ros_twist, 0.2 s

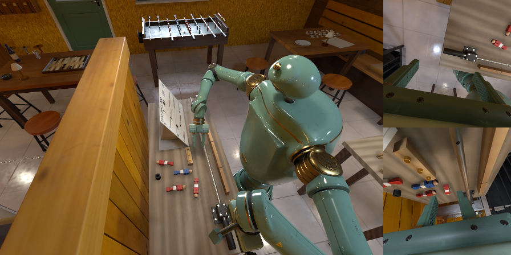R 369 -138 117, 13 69 -71, -99 15 -4, 40. L 359 359 334, 0 0 -100, 0 -100 0, 110. Base. Camera 506 452 926, -11 -67 -74, -99 17 -1

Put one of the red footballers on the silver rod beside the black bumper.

right_twist: {linear: {x: -0.084, y: 0.157, z: -0.008}, angular: {x: -0.53, y: -0.44, z: 0.62}}
right_gripper: {position: 0.040}
left_twist: {linear: {x: 0.000, y: 0.000, z: 0.000}, angular: {x: 0.00, y: 0.00, z: 0.00}}
left_gripper: {position: 0.110}
cmd_vel: {linear: {x: 0.000, y: 0.000}, angular: {z: 0.00}}
